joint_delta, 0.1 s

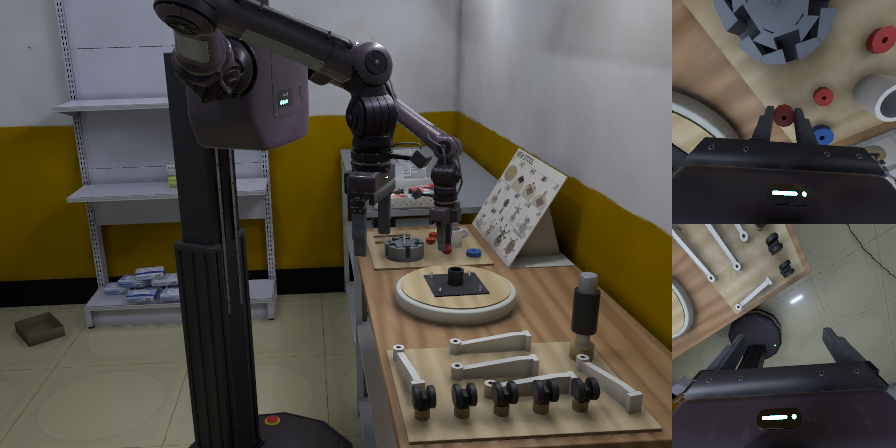R joints -43 126 31 112 -64 17 139, 442 -320 337, 0 0 -100, 0 -100 0, 110. L joints 29 67 -61 79 -56 -14 80, 386 451 59, 1 0 -100, 21 98 0, 29. Torso joints 849. Base. Camera 798 -1302 693, -38 88 -30, 92 39 -3

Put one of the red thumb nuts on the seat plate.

R500500500499500500499500 L512531522583444482571472 B500500500
